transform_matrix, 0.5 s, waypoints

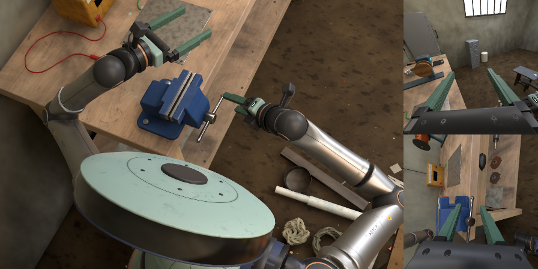R 427 108 961, 31 77 -56, -4 -57 -82, 45. L 465 211 1194, 90 -39 -19, -40 -92 -3, 80. Camera -112 -186 2019, 36 28 -89, 43 -90 -11
right matrix: 0.952 -0.037 0.305 0.427 -0.270 -0.574 0.773 0.108 0.147 -0.818 -0.557 0.961; gripper: 0.045
left matrix: 0.162 -0.398 0.903 0.465 -0.098 -0.917 -0.387 0.211 0.982 -0.026 -0.188 1.194; gripper: 0.080

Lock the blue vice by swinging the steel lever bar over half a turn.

right matrix: 0.948 -0.071 0.311 0.429 -0.296 -0.562 0.772 0.115 0.121 -0.824 -0.554 0.955; gripper: 0.032
left matrix: 0.162 -0.399 0.903 0.465 -0.098 -0.917 -0.387 0.211 0.982 -0.026 -0.188 1.194
